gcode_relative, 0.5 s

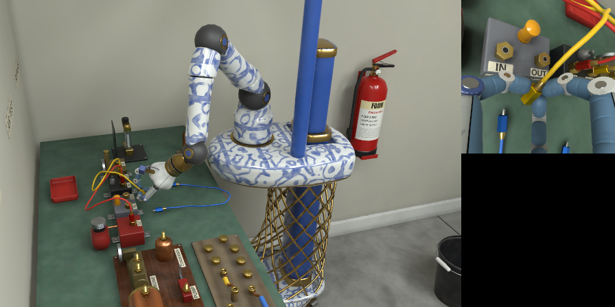R 480 201 896, 66 -33 -67, -27 -94 20, 12, tips 0 -17 132, 10 7 131, -10 7 131. Base. Camera 505 1517 1750, -21 -85 -48, -97 22 2

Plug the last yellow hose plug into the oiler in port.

G91 G1 X18.2 Y17.4 Z18.9 A-3.8 B-17.7 C5.1 S0.0
M100 (thumb) 0.0 0.7 -0.9
M100 (index) 0.3 -1.0 1.0
M100 (middle) -1.1 -0.1 0.6
